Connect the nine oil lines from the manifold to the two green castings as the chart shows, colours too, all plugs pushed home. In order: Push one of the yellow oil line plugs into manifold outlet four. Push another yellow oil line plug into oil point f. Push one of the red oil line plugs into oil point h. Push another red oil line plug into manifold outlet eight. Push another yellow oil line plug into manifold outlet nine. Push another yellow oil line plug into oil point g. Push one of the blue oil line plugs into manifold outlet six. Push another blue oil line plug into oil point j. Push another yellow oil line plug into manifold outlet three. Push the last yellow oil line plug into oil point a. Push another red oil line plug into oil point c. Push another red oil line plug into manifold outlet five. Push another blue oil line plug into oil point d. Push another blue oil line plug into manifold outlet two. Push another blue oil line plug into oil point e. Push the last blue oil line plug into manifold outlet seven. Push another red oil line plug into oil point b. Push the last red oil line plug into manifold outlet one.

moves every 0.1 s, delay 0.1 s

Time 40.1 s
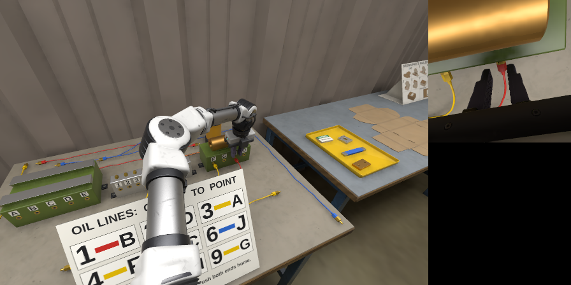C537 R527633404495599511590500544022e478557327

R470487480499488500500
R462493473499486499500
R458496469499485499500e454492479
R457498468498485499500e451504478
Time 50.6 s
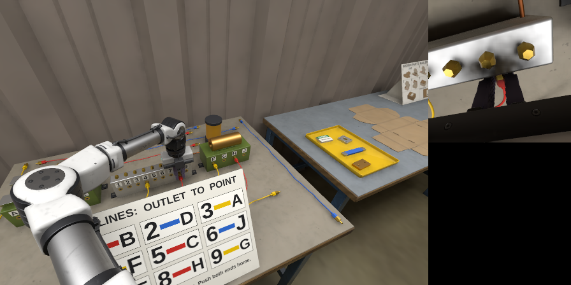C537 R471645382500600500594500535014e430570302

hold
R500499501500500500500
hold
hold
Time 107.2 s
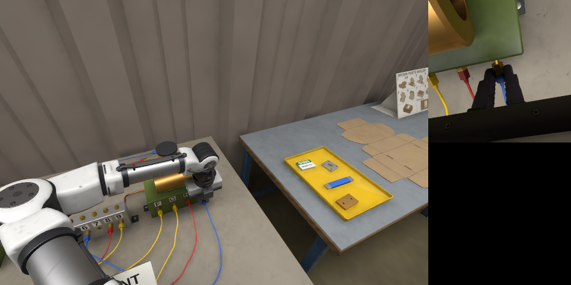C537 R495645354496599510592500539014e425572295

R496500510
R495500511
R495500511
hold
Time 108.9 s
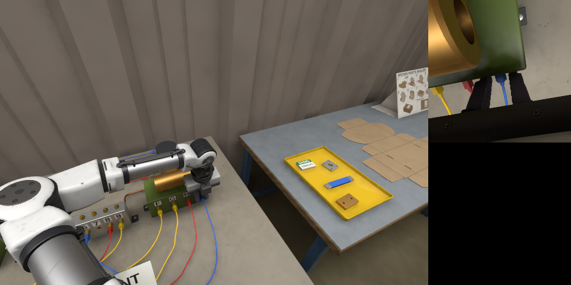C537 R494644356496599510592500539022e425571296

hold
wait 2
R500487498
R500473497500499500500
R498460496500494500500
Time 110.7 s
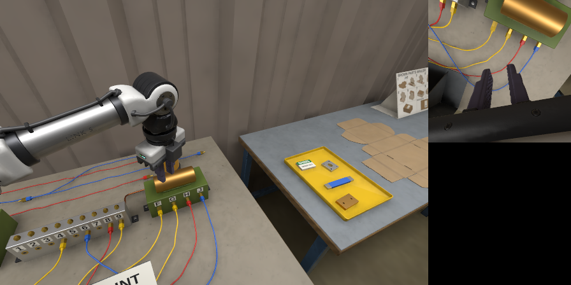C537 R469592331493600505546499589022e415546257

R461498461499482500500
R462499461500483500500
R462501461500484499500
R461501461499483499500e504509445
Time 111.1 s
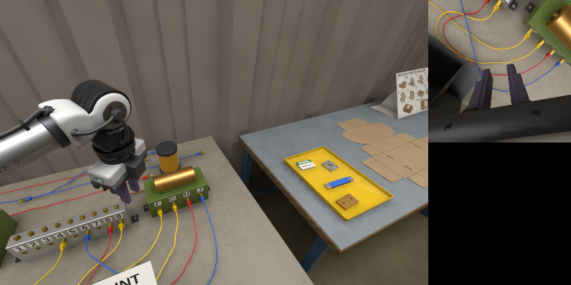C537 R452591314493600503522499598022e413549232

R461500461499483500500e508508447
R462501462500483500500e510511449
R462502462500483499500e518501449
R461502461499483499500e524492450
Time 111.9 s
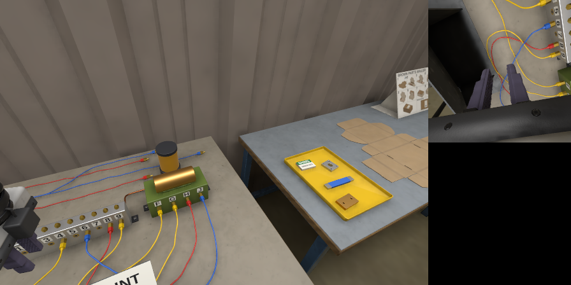C537 R419593281495600500471499596022e427554191

R482509482500496500500e512499485
R491505491
hold
hold
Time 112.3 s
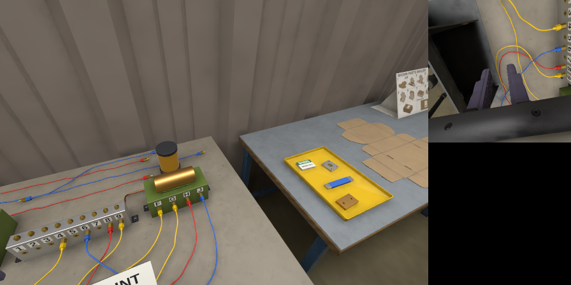C537 R412596274495600500465499593022e430555187

hold
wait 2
R500500501
hold
hold
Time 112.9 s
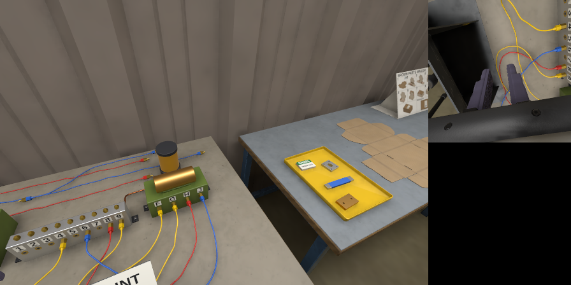C537 R412596274495600499465499594022e430554187

hold
B500502500
B501509501
R500501500 B501518501
R499501500 B501526501
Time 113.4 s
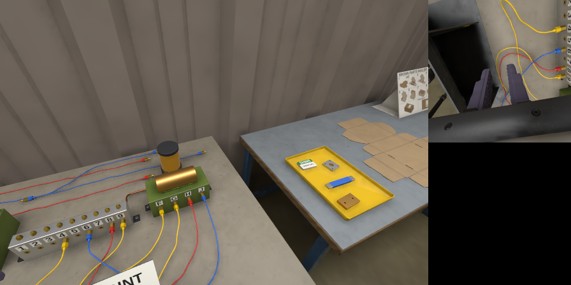C537 R412596274494600499465499594022e430554187

B501532502
B501534502
B501531502
B501526502
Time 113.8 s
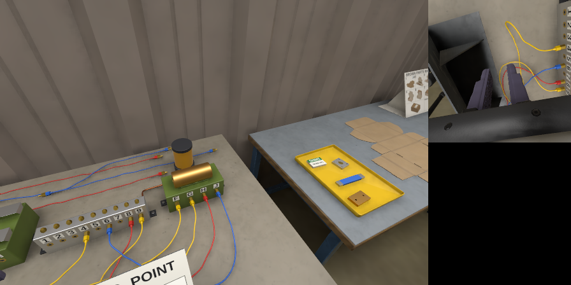C537 R412596275495600499465499594022e430554187

B501518501
B500508500
hold
hold
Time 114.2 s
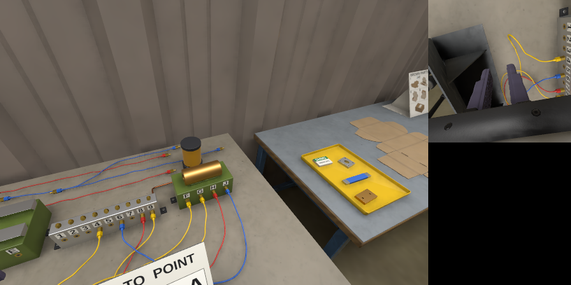C537 R412596275495600499465499594022e430554187

hold
hold
hold
hold
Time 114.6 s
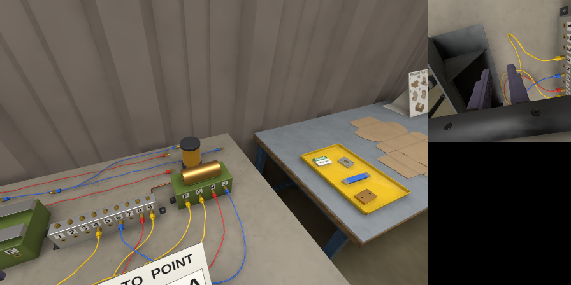C537 R412596275495600499465499594022e430554187

R489503496500496500500
R477507491500492500500
R465511486500487500500
R458513482500484500500e502506495
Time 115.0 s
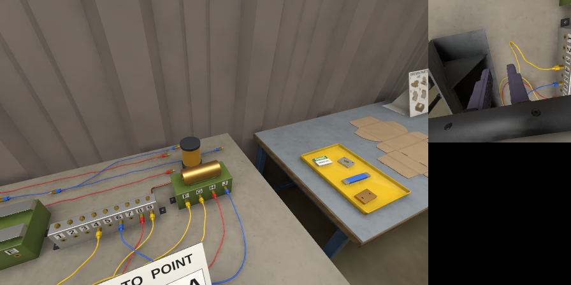C537 R403599271495600499454499589022e430556186

R455513479501483500500e502507495
R454512476501482500500e501506497
R455511473501482500500e501506497
R457510471500482500500e501505497
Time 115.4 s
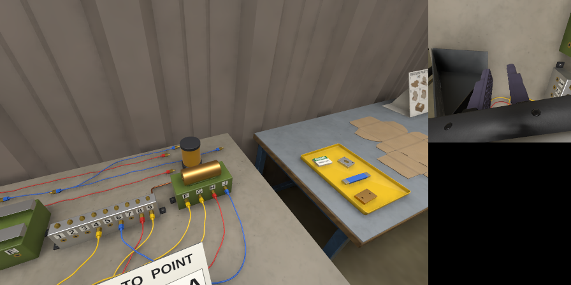C537 R384604261497600499432499574022e431559184

R458509468500483500500e500505498
R459508466500483501500e500505498
R461506464500482501500e501504498
R463505462501482501500e500503499
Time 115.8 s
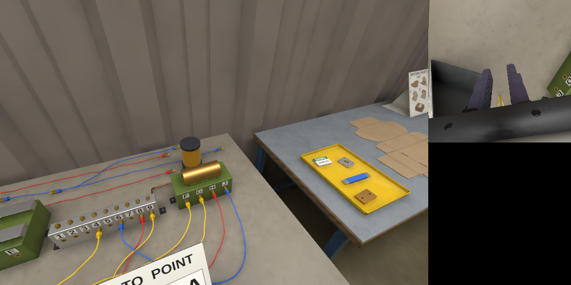C537 R366608247497600498415499553022e431561184

R465503460501482500500e500504499
R467502458500482500500e499502501
R469502457500483501500e499501501
R470502456500483501500e497501503
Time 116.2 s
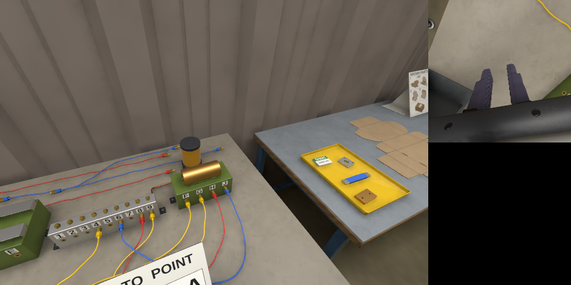C537 R351609229498600499404498529022e430562184

R471504456500482501500
R472508457500482501500
R472514458500483500500
R473521460500483500500
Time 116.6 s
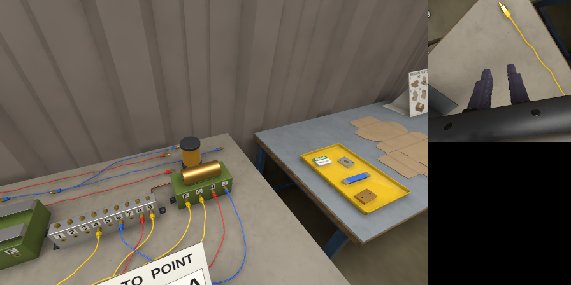C537 R339612210498600499400498503022e427566188

R477530465500482501500e488515512
R481538472500482501500e489517512
R486544480500483501500e493521509
R491546489500484501500e495522506
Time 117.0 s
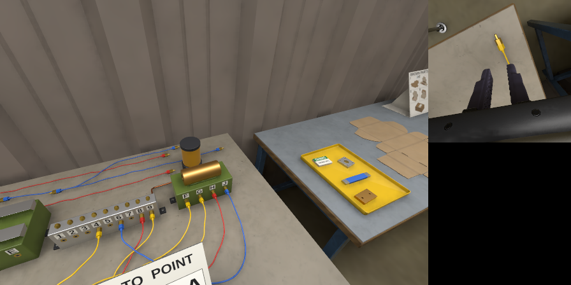C537 R331628197499600500403499476022e422573193

R495538495500490501500
R498526499500496501500
R500513500
R500504500
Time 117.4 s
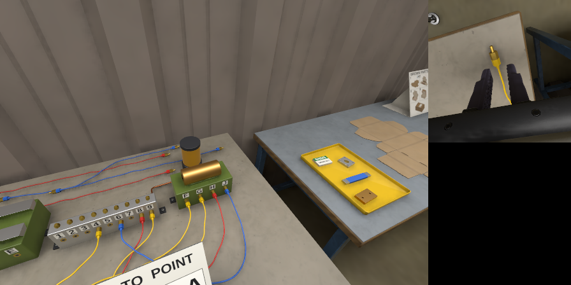C537 R330640196498600500406498467022e421579194

hold
hold
R502509501500498500500
R504518502500497499500
R504525502500497498500
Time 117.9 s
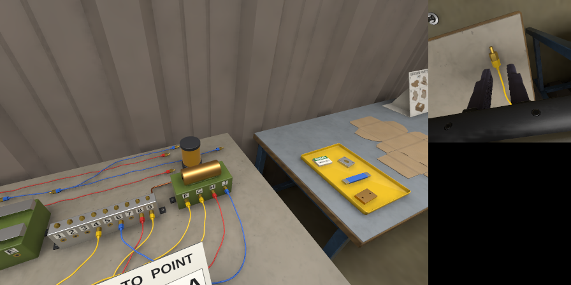C537 R330643196498600499406498465022e422581193

R503527502500498498500
R502523501
R500514501500499500500
R500507500
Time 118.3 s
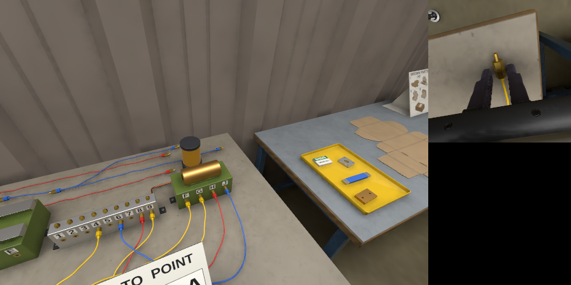C537 R331653197500600500407500463022e421586194

hold
hold
R500499500500500500477
R500500500
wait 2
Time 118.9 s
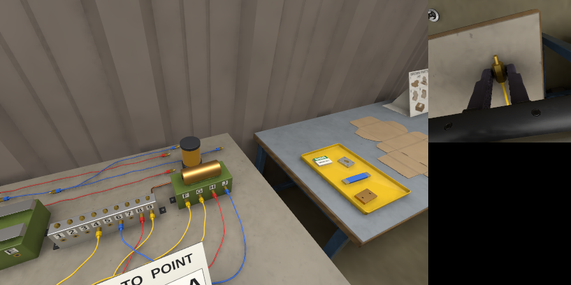C537 R331654197500600500407500462022e421587194

hold
hold
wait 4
R499500499
hold
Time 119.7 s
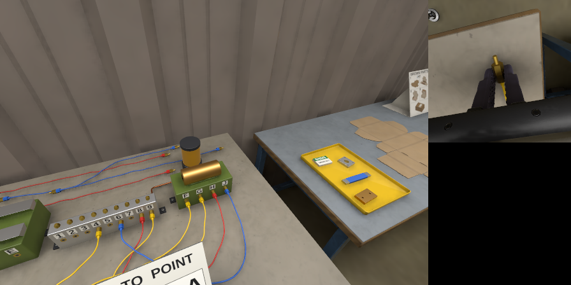C537 R331654197500600500407500462014e421587195

R500500500
hold
hold
Re500496500
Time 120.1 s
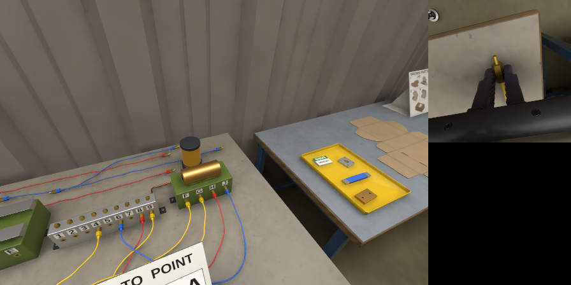C537 R331654196500600500407500462014e421587195

Re498489501
Re497485502
Re498484502
Re497483503
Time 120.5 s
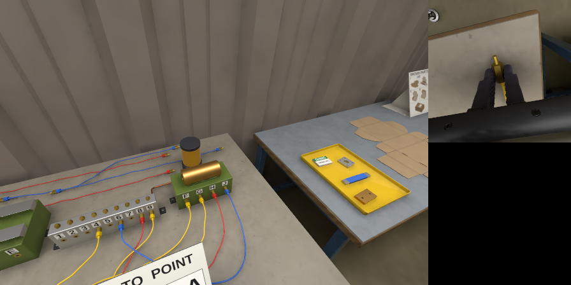C537 R331654196500600499407500462014e420582195

Re498482504
hold
Re496480509
Re494475513
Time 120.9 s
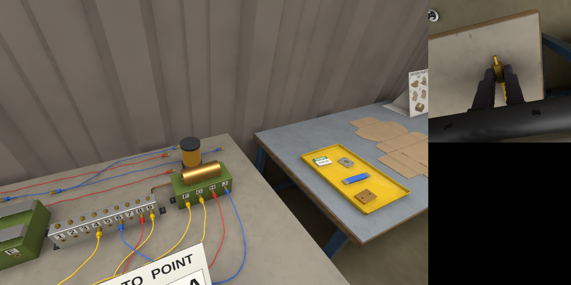C537 R331654197500600500407500462014e419575197

Re495482512
Re496489509
Re497490509
hold
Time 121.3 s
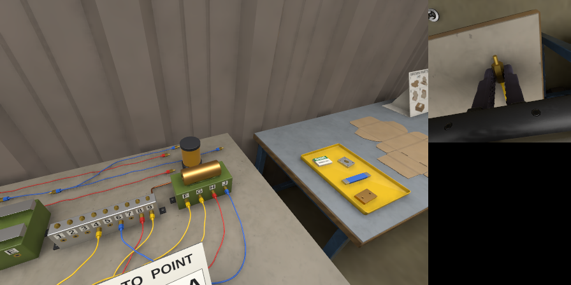C537 R331654197500600500407500462014e417569202

hold
hold
R500487500
R501475501500501500500e506490491
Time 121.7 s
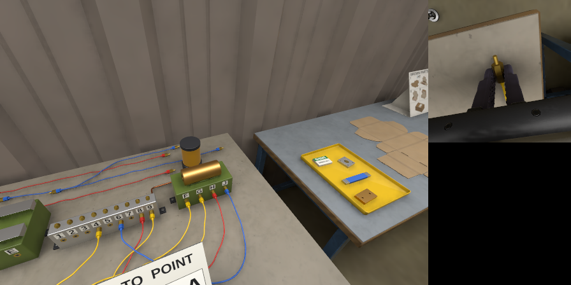C537 R331652197500600500407500462014e418567202

R503469504500506500500e510487487
R506470507500512500500e510486486
R508473511500516500500e511488485
R511476515500518500500e511486486
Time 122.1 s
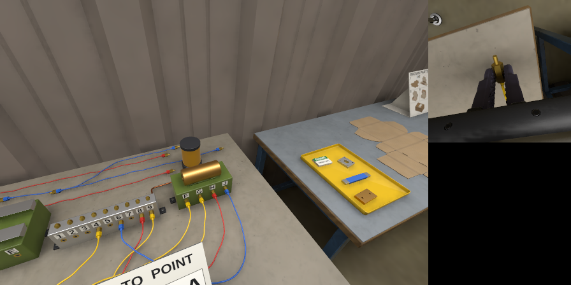C537 R333639200500600499403499477014e422562196

R513480518500518499500e511484490
R514483520500519499500
R515487522500519500500
R516489523500519500500
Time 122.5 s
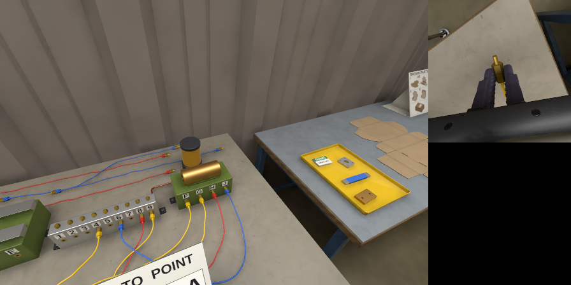C537 R339633207500600499400500502014e427555192

R517491523500519499500
R517493524500519499500e508496492
R517495524500519499500e507499492
R517496524500518500500
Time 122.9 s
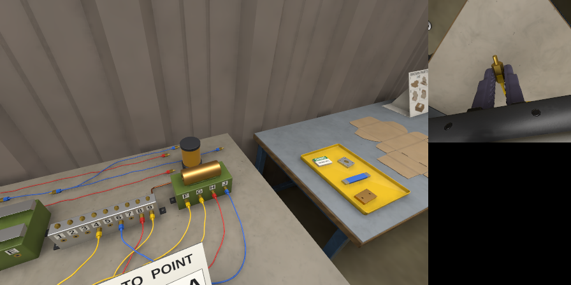C537 R347629218499600498406500534014e430551188

R517497525501518500500e506502492
R518498525500519499500e504507492
R517499524500519499500e502503496
R517500525500519500500e502497499
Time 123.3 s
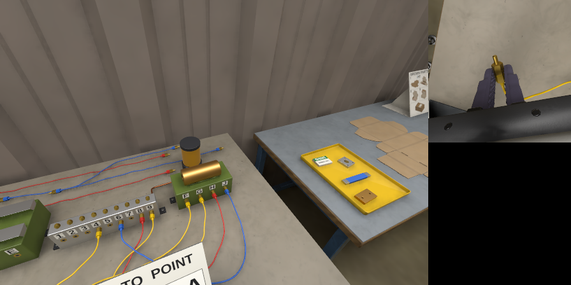C537 R354628228499600499417500556014e432552186

R517500525500519500500
R517500525500519500500
R517500525500519499500
R517501526500519499500
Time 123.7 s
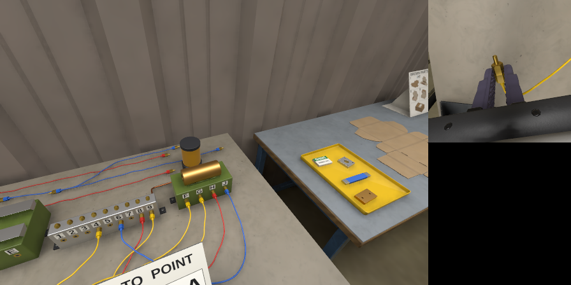C537 R362628240499600499440500580014e432551186

R517501526500519500500e498497504
R517500526501519500500e498496504
R517500526501519500500
R517501526500518500500
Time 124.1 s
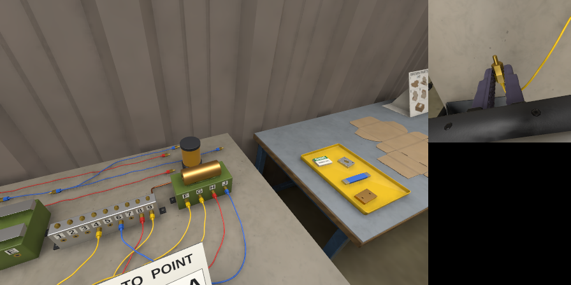C537 R369628251498600500465500594014e431550187

R517501525500518499500
R517500525500519499500
R518500525500519500500
R518500525500519500500e495498508
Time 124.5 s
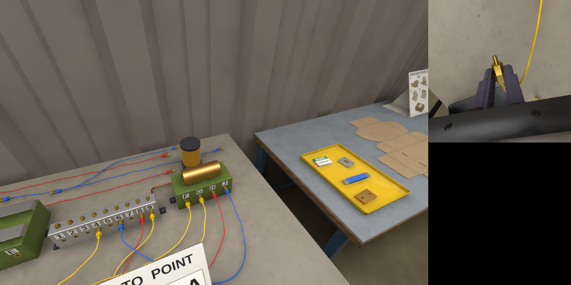C537 R376628261498600500489500599014e429551190

R518499524500519500500e495497509
R518499524500519500500e494499509
R518500524500519500500
R518500524500519500500
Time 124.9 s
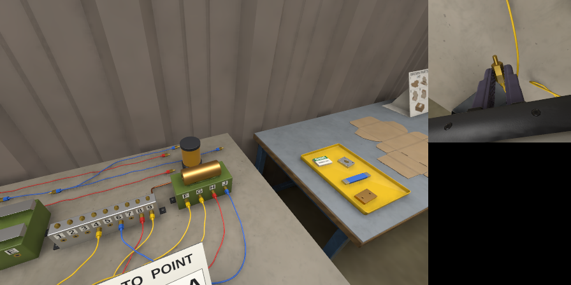C537 R384628271498600500518500598014e426551194

R518500524500519500500
R518500524500519499500
R518500524500519499500e492500513
R518500524501518500500
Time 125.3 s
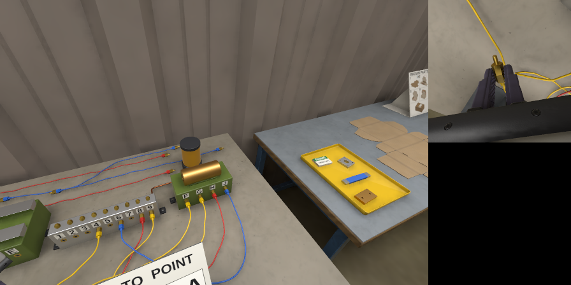C537 R393628283498600500549500587014e423552199

R518501524501518500500
R518502525500519500500
R517502525500519500500
R517502525500519500500e491502519
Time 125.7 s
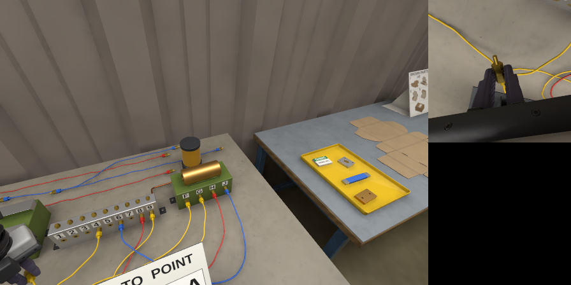C537 R400629293498600501568500573014e419554206

R517503525500519500500e491501520
R517504525500519500500
R517505524500519500500
R516508524500518500500
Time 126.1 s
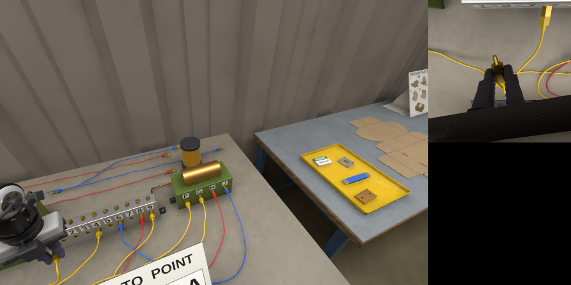C537 R407630303499600501586500550014e415555215

R512516522500512500500
R508524519501505500500e492512520
R503529516e493514518
R499529513500500500500e494514516
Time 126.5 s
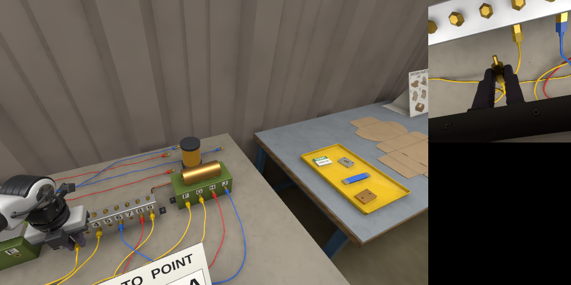C537 R412638312499600502593500537014e411561224

R498520507500500500500e496511510
R499508503
hold
hold
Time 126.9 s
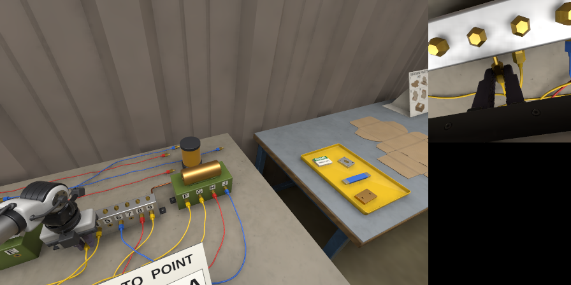C537 R411645315499600502593500537014e410564227

R498499503
R497499505499501500500
R496499507
R496499509
